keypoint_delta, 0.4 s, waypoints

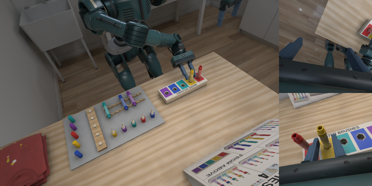R 178 569 574, 30 50 -82, -94 0 -34, 32. L 373 396 767, 0 100 0, -78 0 -62, 110. Base. Camera 640, -11 75 65, 99 14 0

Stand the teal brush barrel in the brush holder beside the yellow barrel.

R463464539498513509498513508 L500500500 B500500500
